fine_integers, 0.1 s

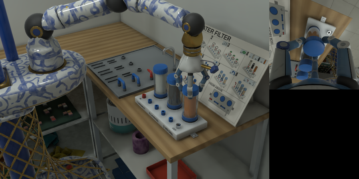R 467 -460 155, 0 0 -100, -98 18 0, 53, tips 0 -35 147, 31 15 146, -28 21 146. Base. Camera -135 -1278 782, 36 77 -52, 89 -45 -6
46714,-46009,15524,20151,-24082,-7,5342,0,-3510,14652,3054,1485,14585,-2822,2082,14610,0,0,0

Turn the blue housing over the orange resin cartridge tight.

46444,-46123,15496,14461,-27874,-14,3791,0,-2445,14381,1754,1385,14285,-2022,782,14310,-5,1,0
